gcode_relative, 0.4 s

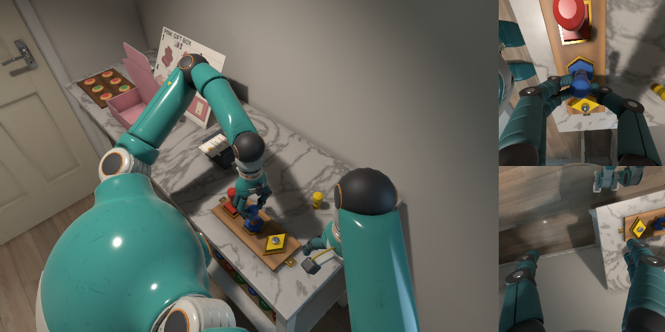R 330 -299 1141, 0 0 -100, 0 100 0, 126, tips 0 -75 146, 12 74 147, -12 74 147. L 346 30 963, -1 0 -100, 100 2 -1, 22, tips 0 19 145, 12 -20 147, -12 -20 146. Base. Camera 89 -449 1702, 33 61 -72, 85 -52 -6

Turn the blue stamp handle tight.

T2 G91 G1 X-0.6 Y-0.8 Z-1.3 A-0.1 B-0.5 C-45.8 S7.1
